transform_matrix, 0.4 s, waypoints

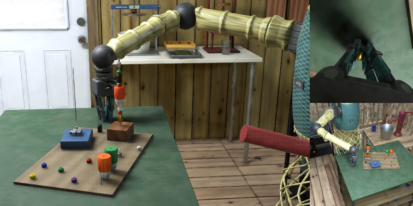R 856 -234 19, 0 0 -100, 92 40 0, 16. Camera 857 1235 531, -12 -95 -30, -99 13 0
matrix: -0.397 0.918 -0.001 0.856 0.918 0.397 -0.001 -0.234 -0.001 -0.001 -1.000 0.019; gripper: 0.016

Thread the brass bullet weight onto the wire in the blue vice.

matrix: -0.353 0.935 -0.035 0.862 0.931 0.354 0.083 -0.220 0.090 -0.003 -0.996 0.062; gripper: 0.012
